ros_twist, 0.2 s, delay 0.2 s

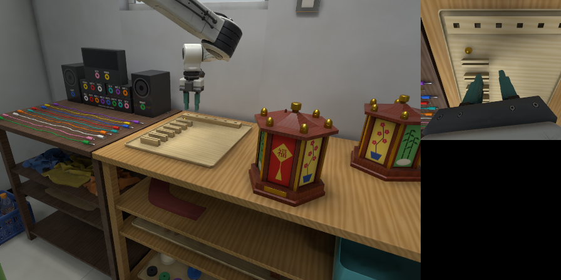R 814 43 101, -1 0 -100, 21 -98 0, 36. Base. Camera -140 -536 415, 82 42 -39, 46 -89 3

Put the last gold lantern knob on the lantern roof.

twist: {linear: {x: 0.064, y: 0.098, z: -0.044}, angular: {x: 0.01, y: 0.01, z: -0.15}}
gripper: {position: 0.036}
cmd_vel: {linear: {x: 0.000, y: 0.000}, angular: {z: 0.00}}
